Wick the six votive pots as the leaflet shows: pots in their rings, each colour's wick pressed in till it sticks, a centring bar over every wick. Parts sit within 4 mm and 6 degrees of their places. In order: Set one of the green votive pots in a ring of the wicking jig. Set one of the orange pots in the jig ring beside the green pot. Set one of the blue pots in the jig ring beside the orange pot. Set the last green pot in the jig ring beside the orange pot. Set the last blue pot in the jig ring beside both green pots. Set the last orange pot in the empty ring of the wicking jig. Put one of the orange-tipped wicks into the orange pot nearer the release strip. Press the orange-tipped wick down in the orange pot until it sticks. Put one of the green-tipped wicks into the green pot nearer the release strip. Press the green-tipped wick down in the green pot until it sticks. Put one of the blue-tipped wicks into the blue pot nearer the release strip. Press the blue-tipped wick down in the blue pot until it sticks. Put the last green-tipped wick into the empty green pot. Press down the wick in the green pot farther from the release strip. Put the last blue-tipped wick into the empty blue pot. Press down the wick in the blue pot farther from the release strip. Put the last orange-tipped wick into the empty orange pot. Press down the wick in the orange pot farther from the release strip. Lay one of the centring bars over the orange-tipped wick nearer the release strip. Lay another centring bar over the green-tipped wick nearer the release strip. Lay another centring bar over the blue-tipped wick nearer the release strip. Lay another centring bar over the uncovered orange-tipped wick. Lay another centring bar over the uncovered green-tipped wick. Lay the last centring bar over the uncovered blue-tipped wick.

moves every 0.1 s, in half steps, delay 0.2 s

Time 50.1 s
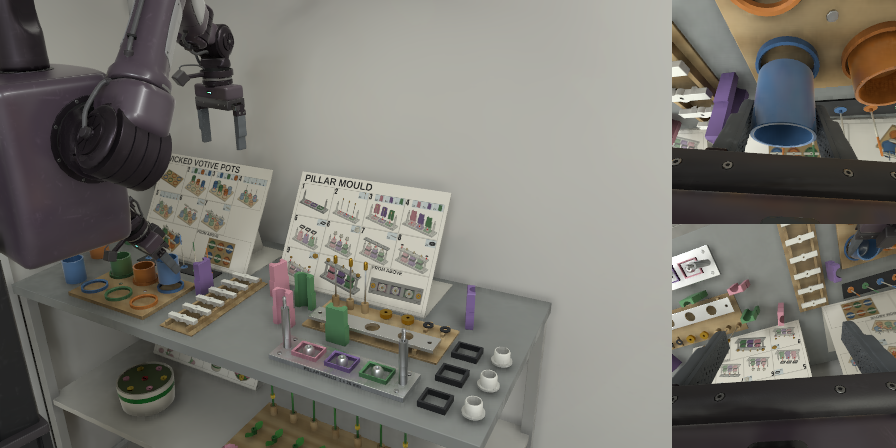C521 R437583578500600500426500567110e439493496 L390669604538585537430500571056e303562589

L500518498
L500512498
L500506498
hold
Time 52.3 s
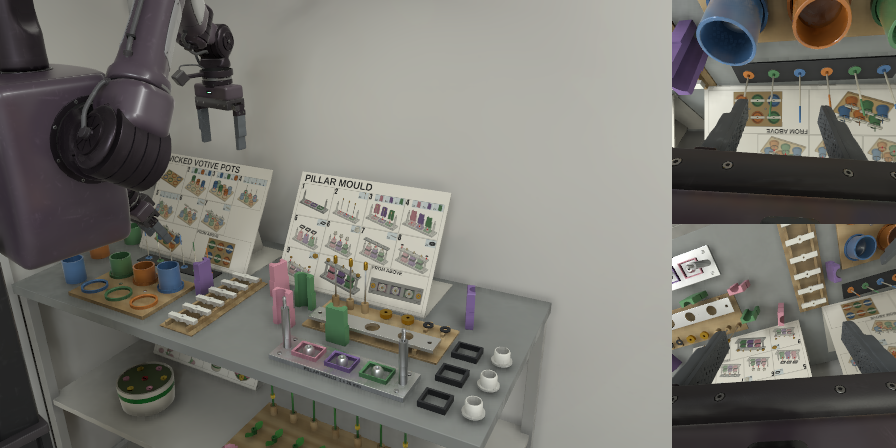C521 R436583578500600500426500567110e439493496 L380654620534585541423500564068e292556581

L444504589500482500500
L444504589500484500500
L444504589500484500500
L445502591502484500500
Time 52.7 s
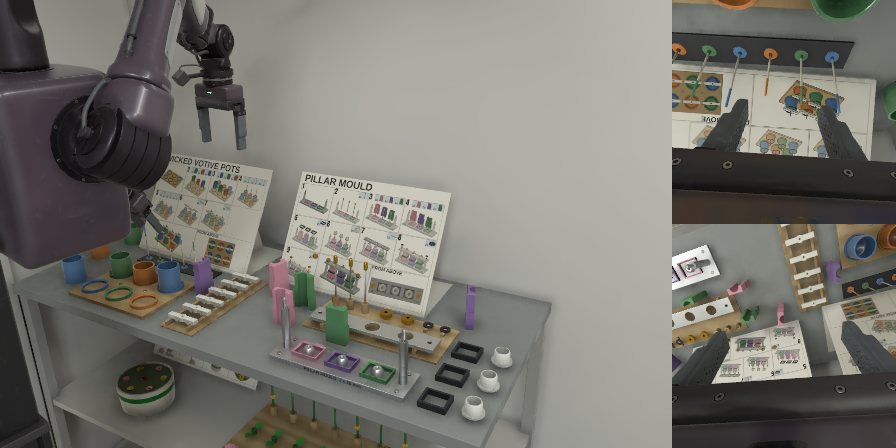C521 R437583578500600500426500567110e439493496 L368655641529585544416500554068e290555580

L445502591502484502500
L445502591500484502500
L444502589500482500500e533506529
L444504587502482500500e540506532
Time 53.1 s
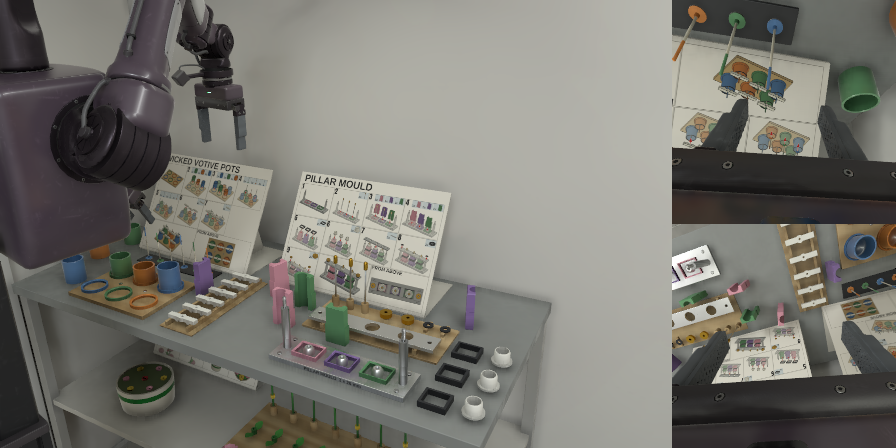C521 R436583578500600500426500567110e439493495 L355657662523585548410500543068e293556582

L448502586502484500500
L451506580500486500500
L462522561500488500500
L474536539502492502500
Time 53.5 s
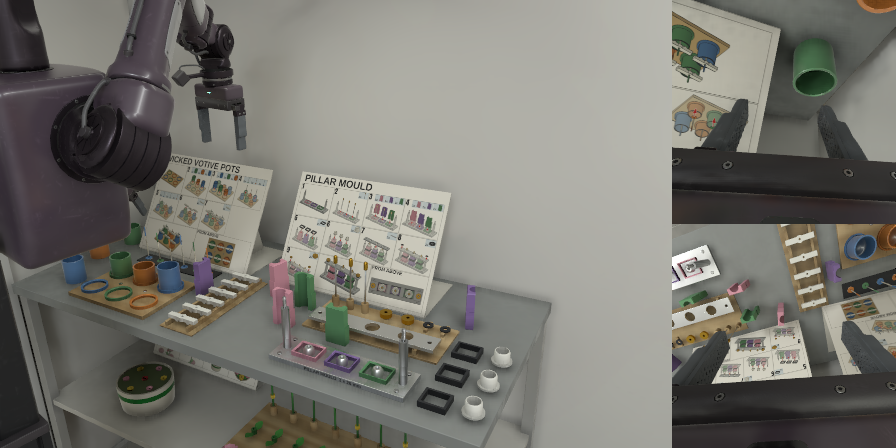C521 R437583578500600500426500567110e439493495 L343658681517585550405500531068e301558588

L487538517502496502500
L494530503
L497514496
hold
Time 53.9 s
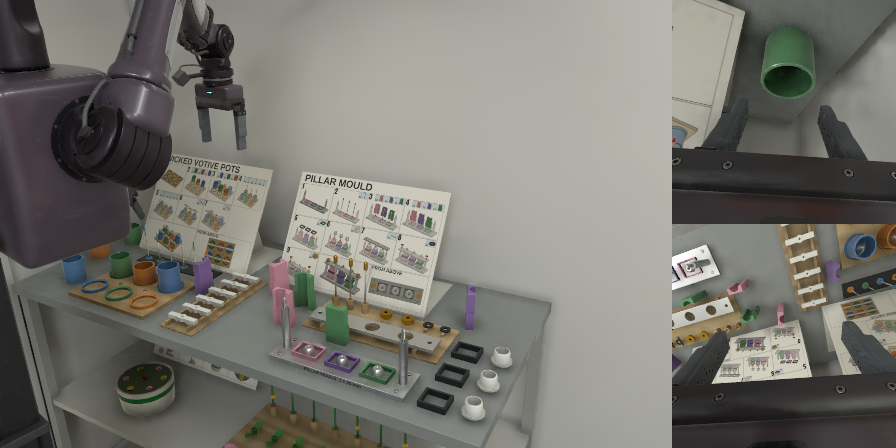C521 R437583578500600500426500567110e439493495 L338666690514585551404500527068e310563593

hold
hold
L500514500
L500532500
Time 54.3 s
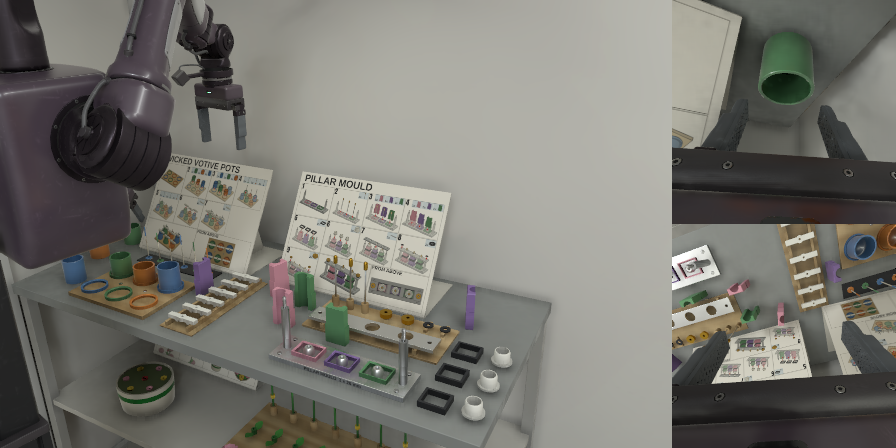C521 R437583578500600500426500567110e439493495 L338667690514585551404500527068e311564593

L502540498
L502540498
L499532496
L499520496
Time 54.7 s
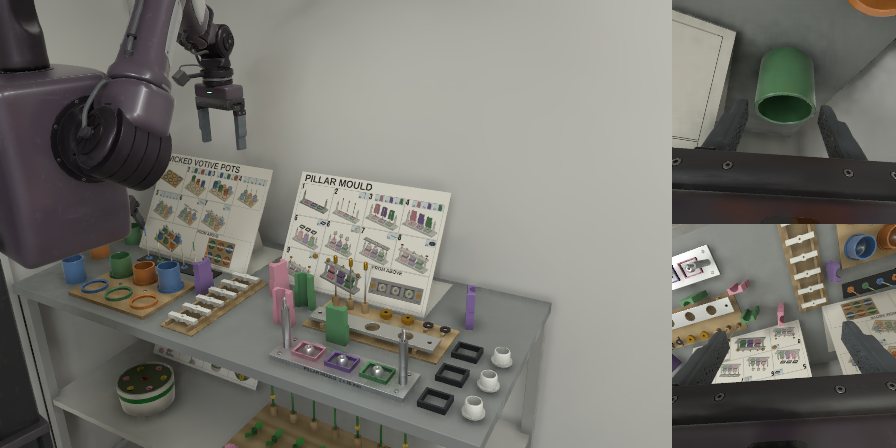C521 R437583578500600500426500567110e439493495 L338675690514585551404500527068e315568594

L499506496
hold
L499496496
hold
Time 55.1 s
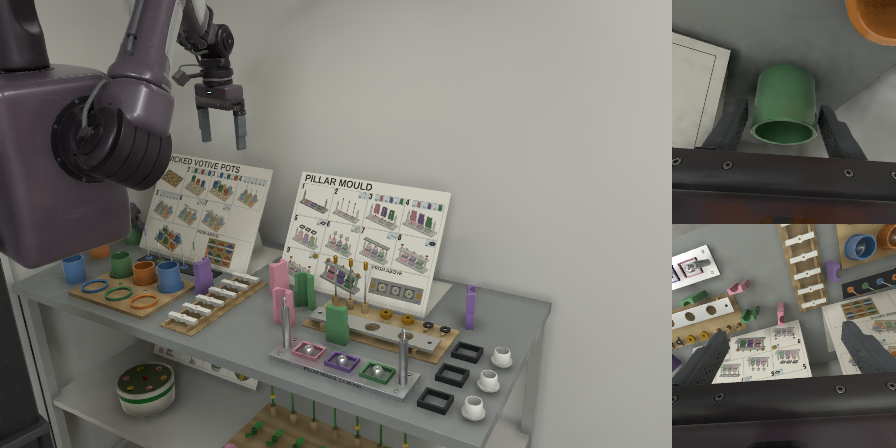C521 R437583578500600500426500567110e439493495 L338679690514585551404500527068e318573594

L501496496500500500478
hold
hold
hold
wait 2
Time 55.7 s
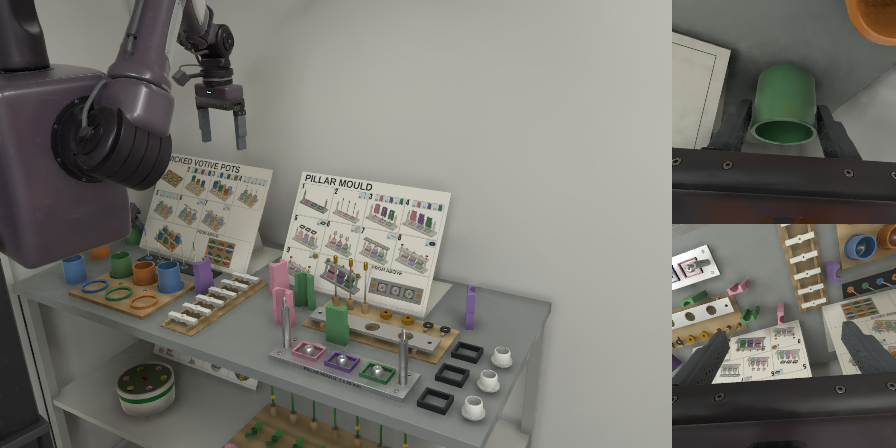C521 R437583578500600500426500567110e439493495 L338679690514585551404500527055e318573594

L499494496
L499476496
L501452492
L503428481500504500500e461448497
L506416466500510500500
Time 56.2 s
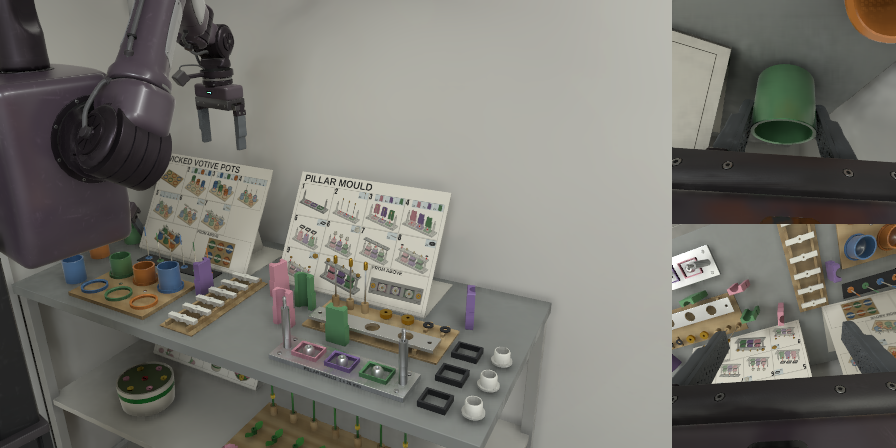C521 R437583578500600500426500567110e439493495 L338678690514585551404500527055e317571594

L512426441500518500500
L518446416500526500500
L522470403500530500500
L525488396500532498500
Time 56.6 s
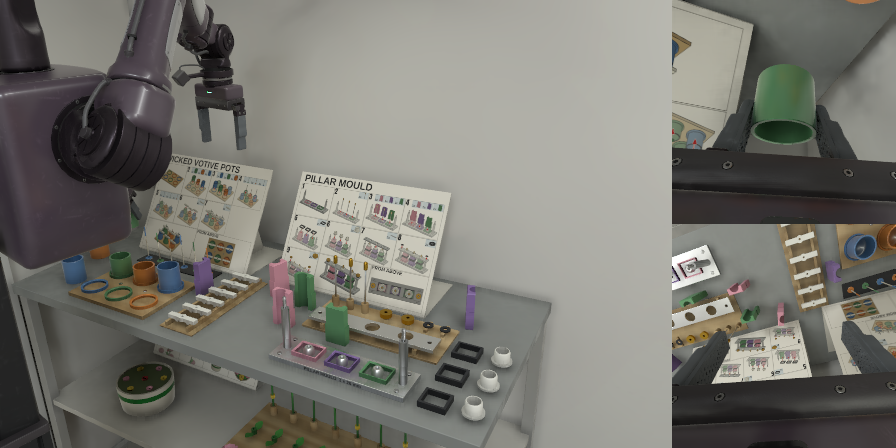C521 R437583578500600500426500567110e439493495 L340662683518585550406500534055e303560590

L526496394500534498500
L524498394500534500500
L524500392500534500500
L524498392500534500500
